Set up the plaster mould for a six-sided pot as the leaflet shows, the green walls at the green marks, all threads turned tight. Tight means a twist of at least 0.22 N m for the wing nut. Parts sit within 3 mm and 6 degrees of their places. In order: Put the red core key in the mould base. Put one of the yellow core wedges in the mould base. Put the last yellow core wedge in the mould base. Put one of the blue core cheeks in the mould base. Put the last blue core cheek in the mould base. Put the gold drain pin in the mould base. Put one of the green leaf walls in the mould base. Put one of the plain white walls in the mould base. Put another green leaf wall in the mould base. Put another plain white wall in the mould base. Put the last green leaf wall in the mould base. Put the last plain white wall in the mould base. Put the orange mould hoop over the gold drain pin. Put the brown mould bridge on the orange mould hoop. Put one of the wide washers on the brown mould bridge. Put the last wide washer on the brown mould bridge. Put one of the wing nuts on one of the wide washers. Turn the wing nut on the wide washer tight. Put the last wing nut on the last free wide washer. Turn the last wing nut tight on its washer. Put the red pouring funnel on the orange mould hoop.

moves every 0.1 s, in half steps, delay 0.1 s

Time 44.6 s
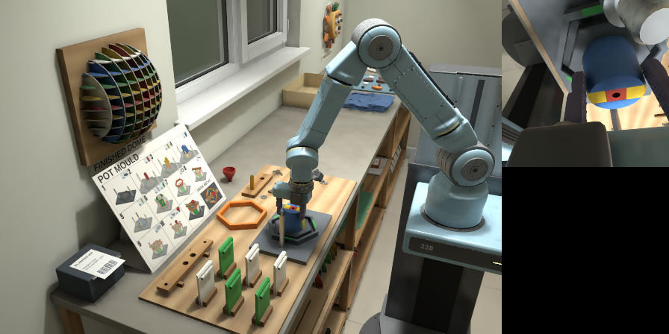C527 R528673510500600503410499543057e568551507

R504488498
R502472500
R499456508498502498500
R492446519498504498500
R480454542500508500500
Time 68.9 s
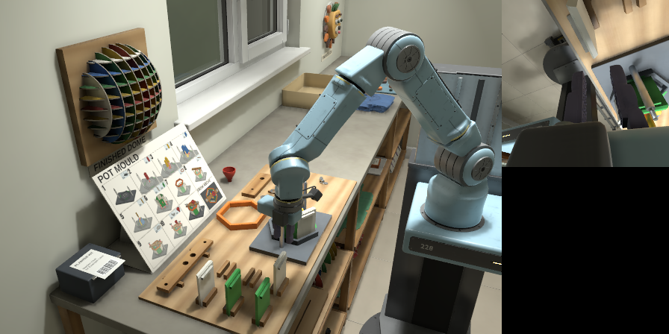C527 R514660460500600500420500560025e571553482

R455522403500478502500
R462518416500482500500
R471514441500488500500
R481508462498492500500
R492502483
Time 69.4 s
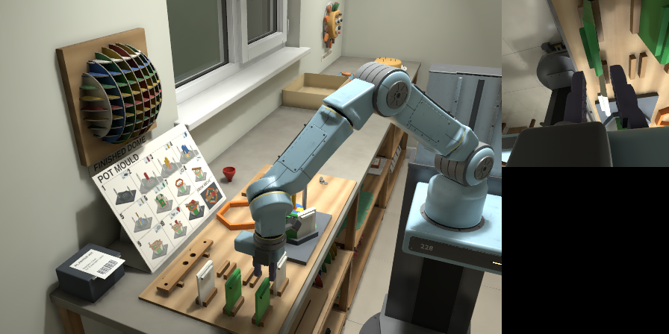C527 R504665436500600500410500545025e563568469

hold
R500500500500500502500
hold
hold
R502506502
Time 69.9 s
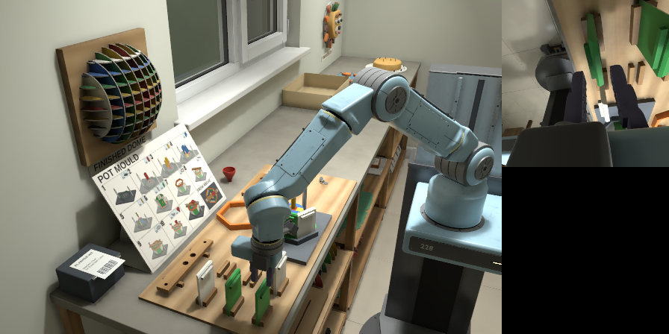C527 R503665434499600499410499543025e562569468

R502512502
R500520502
R500528500
R498530500
R498526502
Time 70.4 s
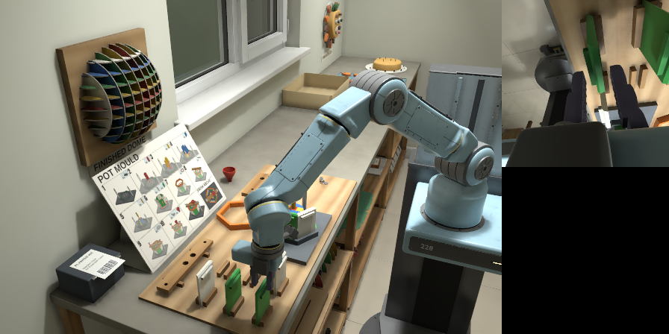C527 R503670434499600499410500543025e561571468

R496516502
R498508502
hold
hold
R500500500500500500475
